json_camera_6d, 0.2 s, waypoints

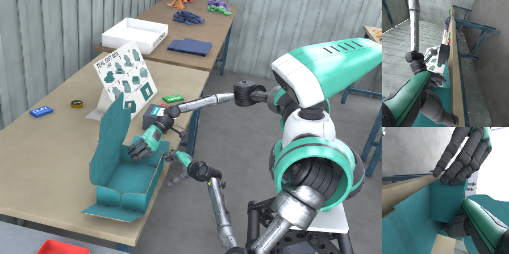R -210 114 1459, -79 56 26, 7 50 -86, 0, tips 15 39 125, 22 53 126, 5 52 124, -13 50 121, -27 50 109. L -77 165 1417, -76 43 49, 0 75 -66, 87, tips 15 4 124, 21 -97 126, 4 -97 126, -12 -98 121, -26 -86 109. Base. Camera 1683, 12 -86 -50
{"right": {"position": [-0.210, 0.114, 1.459], "rotation": [0.614, 0.658, 0.436, 0.073, 0.503, -0.861], "gripper": 0.000, "thumb": [0.015, 0.039, 0.125], "index": [0.022, 0.053, 0.126], "middle": [0.005, 0.052, 0.124], "ring": [-0.013, 0.050, 0.121], "little": [-0.027, 0.050, 0.109]}, "left": {"position": [-0.077, 0.165, 1.417], "rotation": [0.649, 0.499, 0.574, 0.000, 0.755, -0.656], "gripper": 0.087, "thumb": [0.015, 0.004, 0.124], "index": [0.021, -0.097, 0.126], "middle": [0.004, -0.097, 0.126], "ring": [-0.012, -0.098, 0.121], "little": [-0.026, -0.086, 0.109]}, "base": [0.000, 0.000, 0.000]}

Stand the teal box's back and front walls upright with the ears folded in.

{"right": {"position": [-0.208, 0.115, 1.460], "rotation": [0.570, 0.689, 0.448, 0.073, 0.501, -0.862], "gripper": 0.000, "thumb": [0.019, 0.057, 0.119], "index": [0.020, 0.039, 0.121], "middle": [0.005, 0.050, 0.124], "ring": [-0.012, 0.049, 0.120], "little": [-0.028, 0.048, 0.109]}, "left": {"position": [-0.078, 0.166, 1.418], "rotation": [0.652, 0.491, 0.577, 0.014, 0.754, -0.656], "gripper": 0.086, "thumb": [0.015, 0.004, 0.124], "index": [0.021, -0.097, 0.126], "middle": [0.004, -0.097, 0.125], "ring": [-0.013, -0.098, 0.121], "little": [-0.027, -0.087, 0.109]}, "base": [0.000, 0.000, 0.000]}
